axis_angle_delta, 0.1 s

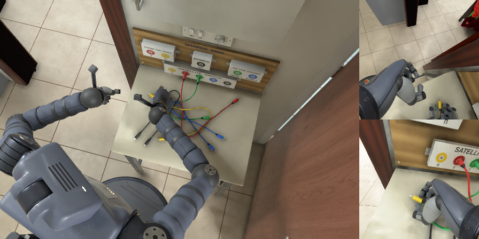R 553 132 -2, -1 45 -89, 100 3 0, 10, tips 17 29 106, 18 65 108, 6 43 75, -10 40 65, -21 39 60. L 462 252 101, 62 -35 -70, 19 -80 57, 11, tips 17 -29 107, 17 -65 108, 7 -43 74, -10 -40 66, -21 -39 59. Base. Camera 150 -266 1368, 26 17 -95, 54 -84 0

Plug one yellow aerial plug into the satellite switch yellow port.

right position: 0.0 0.0 -0.1; rotation: 0.66 0.74 -0.13 0.1; thumb: 0.0 0.0 0.0; index: 0.0 0.0 0.0; middle: 0.0 0.0 0.0; ring: -0.1 0.1 0.1; little: 0.0 0.0 0.0
left position: 0.0 0.0 0.0; gripper: 1.0; thumb: 0.1 0.1 0.0; index: 0.0 0.0 0.0; middle: 0.0 0.0 0.0; ring: 0.0 0.0 0.0; little: 0.1 0.0 -0.1
base: 0.0 0.0 0.0
